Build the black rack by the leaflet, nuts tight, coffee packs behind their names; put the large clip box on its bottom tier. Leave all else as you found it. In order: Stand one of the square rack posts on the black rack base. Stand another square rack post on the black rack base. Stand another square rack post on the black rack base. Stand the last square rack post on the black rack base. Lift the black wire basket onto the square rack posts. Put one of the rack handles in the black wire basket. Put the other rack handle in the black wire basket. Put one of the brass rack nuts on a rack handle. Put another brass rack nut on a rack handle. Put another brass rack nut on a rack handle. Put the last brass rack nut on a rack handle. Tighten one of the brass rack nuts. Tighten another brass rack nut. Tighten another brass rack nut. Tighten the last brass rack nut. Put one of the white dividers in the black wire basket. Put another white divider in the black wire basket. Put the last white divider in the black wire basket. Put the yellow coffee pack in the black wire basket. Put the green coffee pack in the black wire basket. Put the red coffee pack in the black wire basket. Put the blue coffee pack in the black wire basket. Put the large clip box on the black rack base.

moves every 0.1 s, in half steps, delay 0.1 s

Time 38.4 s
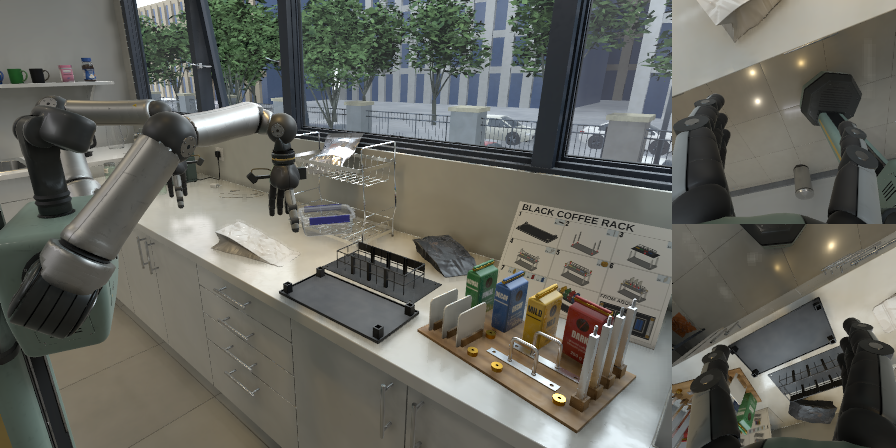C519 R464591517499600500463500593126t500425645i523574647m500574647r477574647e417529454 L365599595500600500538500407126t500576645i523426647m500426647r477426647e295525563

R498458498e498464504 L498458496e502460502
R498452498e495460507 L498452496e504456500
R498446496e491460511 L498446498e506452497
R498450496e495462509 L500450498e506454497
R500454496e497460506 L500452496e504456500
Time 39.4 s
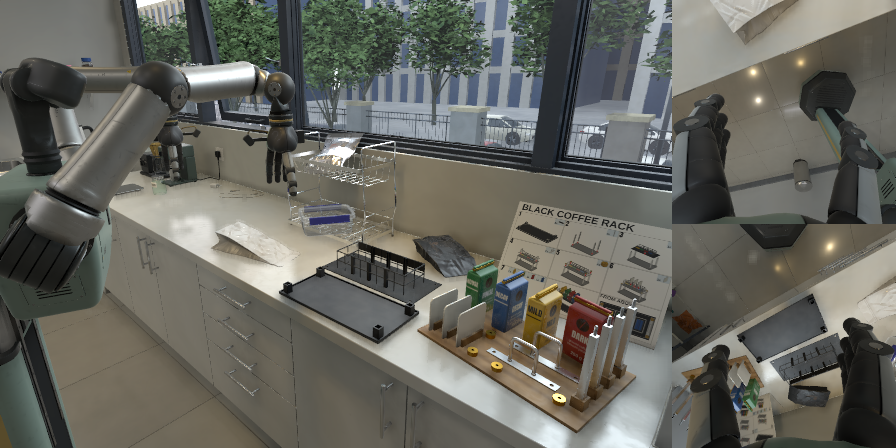C519 R464567517499600500463500593126t500425645i523574647m500574647r477574647e416507455 L365575595500600500538500407126t500576645i523426647m500426647r477426647e296503563

R500456496e498462504 L500454496e504458502
R498458496e498462504 L500456496e504458502
R498460496e502464504 L498460498e502460504
R498458496e500462504 L498458498e502460504
R498456496e498462504 L500454496e504458502
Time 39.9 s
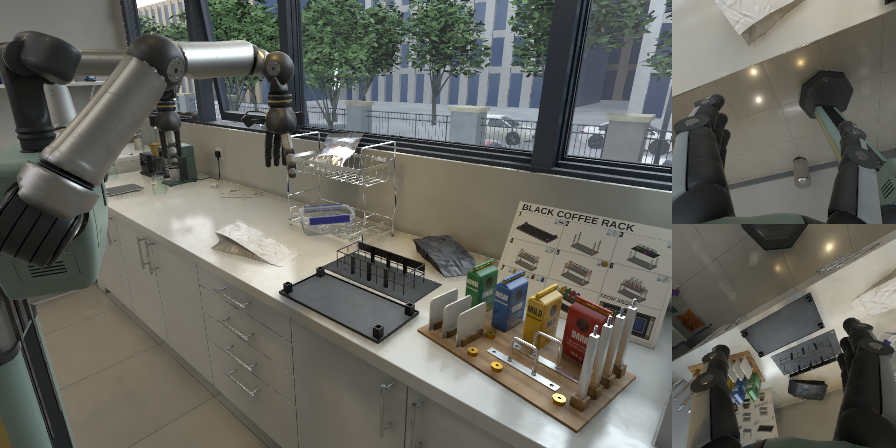C519 R464557517499600500463500593126t500425645i523574647m500574647r477574647e416495455 L365564595500600500538500407126t500576645i523426647m500426647r477426647e296491563

R498456496e498462504 L500456496e504458502
R500460496e500462504 L498460496e502460504
R500460496e500462504 L498458496e502460504
R498458496e500462504 L498456496e504458502
R498456496e500462504 L500456498e504456502
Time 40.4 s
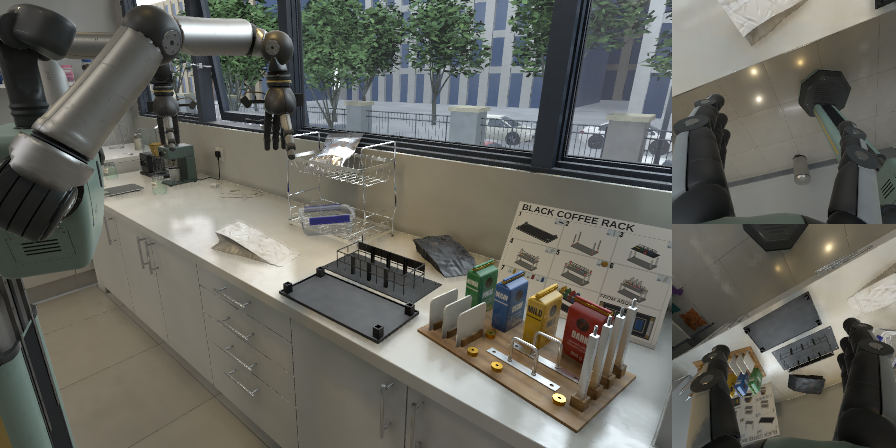C519 R464544517499600500463500593126t500425645i523574647m500574647r477574647e416484455 L365552595500600500538500407126t500576645i523426647m500426647r477426647e295480563

R498456496e499462506 L500454496e504456502
R498456496e500462504 L498456496e502458502
R498458496e500460504 L498458496e502458504
R498456496e500460504 L498456496e504458504
R500456496e500460504 L500454496e504458504
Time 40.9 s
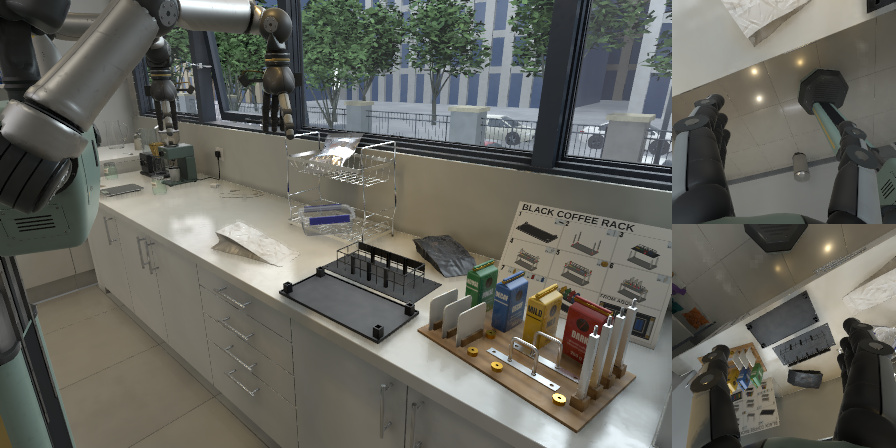C519 R464533517499600500463500593126t500425645i523574647m500574647r477574647e416472455 L365540595500600500538500407126t500576645i523426647m500426647r477426647e295468563

R500456496e498460504 L500454498e504456502
R497458494e500462504 L500456498e504458502
R497464494e504464502 L498464496e503462506
R498472496e510466499 L498472496e499468510
R498480496e506478501 L498478496e501476508
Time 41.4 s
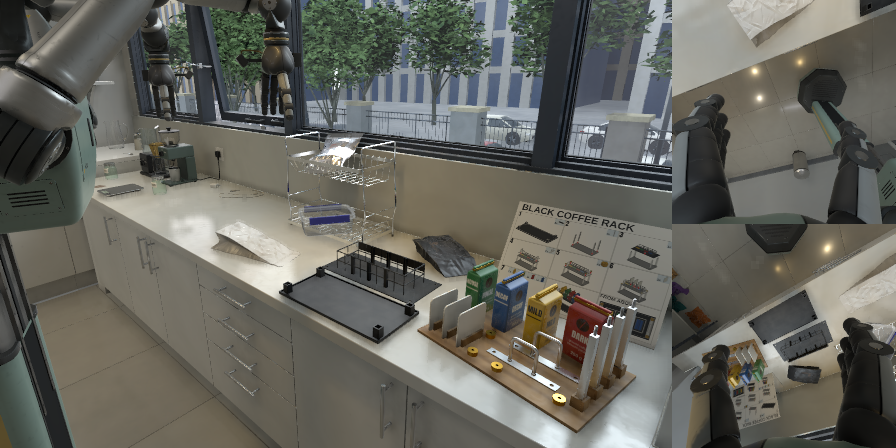C519 R464522517499600500463500593126t500425645i523574647m500574647r477574647e416461455 L365529595500600500538500407126t500576645i523426647m500426647r477426647e295457563

R498490496e500492504 L500488496e502488504
Re498500504
hold
L498496496
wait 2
Ri500502499r500502499
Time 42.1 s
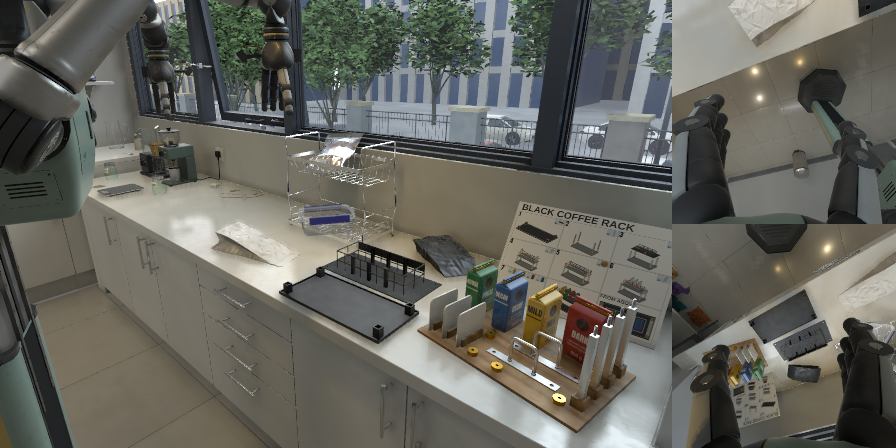C519 R464520517499600500463500593126t500425645i523574647m500574647r477574647e417457454 L365528595500600500538500407126t500576645i523426647m500426647r477426647e295453564

Ri500509496r500509496
Ri500514493r500514493
Ri500522487r500522487
Ri500516490r500516490
Ri500513491r500513491
Ri500508494r500508494
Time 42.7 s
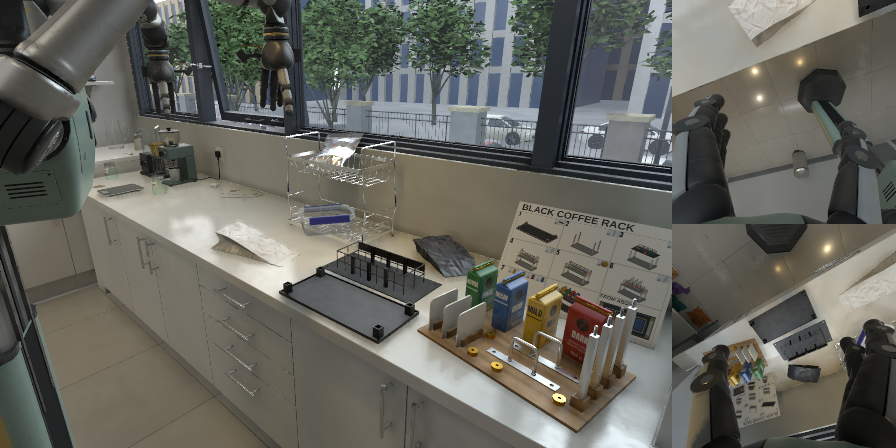C519 R464520517499600500463500593126t500425645i523593636m500574647r477593636e417457454 L365528595500600500538500407126t500576645i523426647m500426647r477426647e295453564

Ri500506495r500506495
Ri500504497r500504497
B501499501
Ri500501499r500501499 B504494503
B509488507
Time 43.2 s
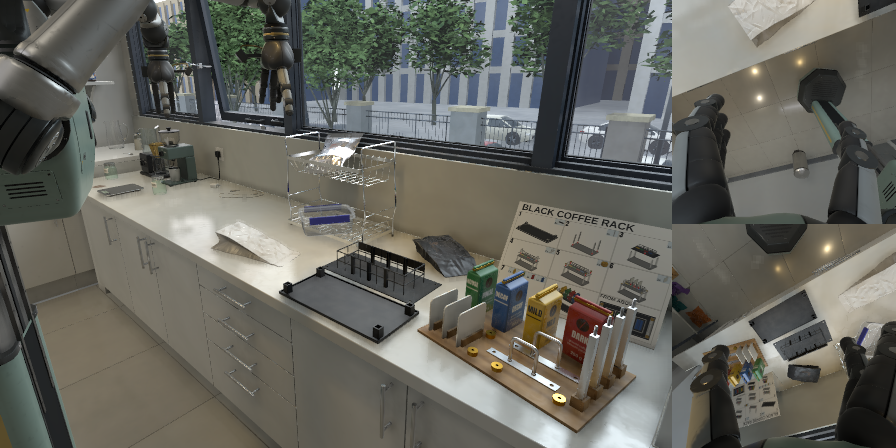C519 R464520517499600500463500593126t500424645i523602629m500574647r477602629e418457454 L365528595500600500538500407126t500576645i523426647m500426647r477426647e295453564

B514481512
B519474515
B524468518
B528463522
R498498496 B532458526
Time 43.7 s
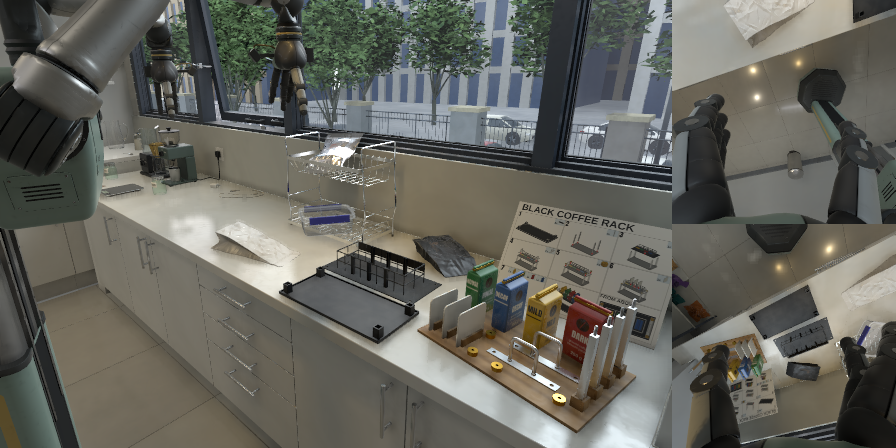C519 R471520516500600500459500591126t500424645i523602629m500574647r477602629e430457450 L370528590500600500541500409126t500576645i523426647m500426647r477426647e303453554

B535454528
B539450530
B540448531
B542446533
B543445534
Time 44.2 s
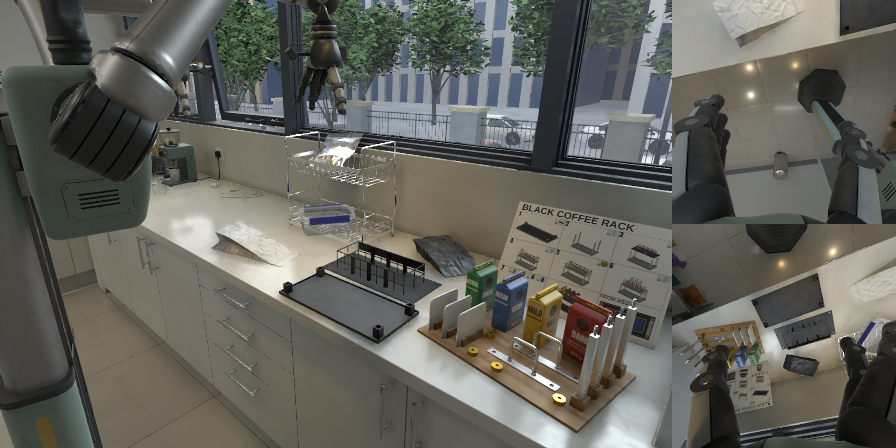C519 R494520514500600500449500586126t500424645i523602629m500574647r477602629e458457445 L385528576500600500552500414126t500576645i523426647m500426647r477426647e321453534

B543445534
B541446532
B540448531
B539449531
B535454528
